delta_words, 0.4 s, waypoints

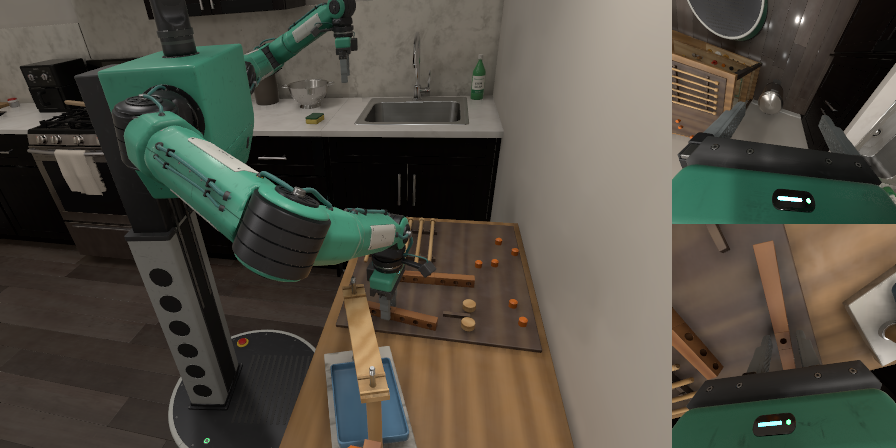R 73 647 706, 0 100 -1, -41 0 -91, 36. L 13 265 1443, 0 100 0, 8 0 100, 110. Base. Camera 1504, -4 51 86, 100 8 0

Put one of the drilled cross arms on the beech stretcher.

R right 1 down 9 away 1 tipaway 0 L right 0 tipaway 0 B500500500
